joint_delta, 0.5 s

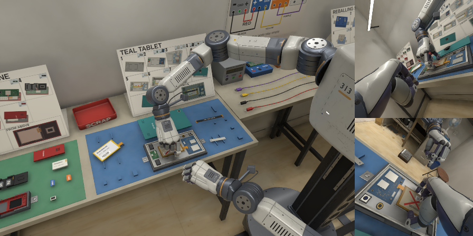R joints 76 56 -93 76 124 -64 -83, 550 -300 15, 0 0 -100, 0 100 0, 33, tips 15 14 109, 16 79 109, 6 44 66, -10 41 59, -21 41 53. L joints 45 19 -70 94 -157 18 -154, 549 -147 53, 35 -54 -76, -41 65 -65, 0, tips 21 -44 80, 17 -48 125, 6 -43 74, -10 -41 66, -22 -39 60. Torso joints 656. Base. Camera 765 274 772, -28 -67 -69, -92 38 0

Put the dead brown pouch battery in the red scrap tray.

R530512499521501482523485t500505499i500494499m500501498r500501498l500501498 L501500500501500501500500t500500499i500500500m500500500r500500500l500500500 T499 B500500500
